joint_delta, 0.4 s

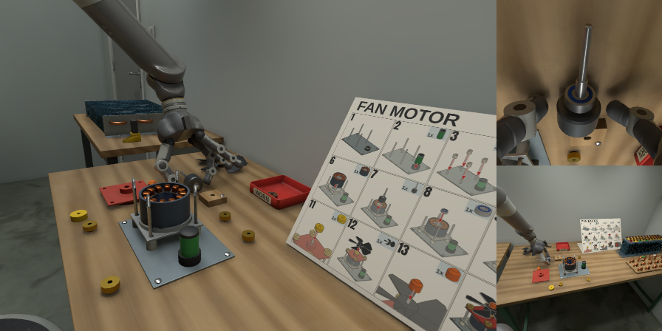R joints 16 35 -2 102 -46 48 5, 590 -277 829, 1 -40 -92, 98 -16 8, 60, tips 0 -45 176, 30 124 157, 0 39 178, -30 125 157. Torso joints 657. Camera 223 -852 1111, 66 67 -33, 73 -69 5

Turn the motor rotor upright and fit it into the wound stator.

R336569422514211616800498t500503499i500499501m500500499r500499501
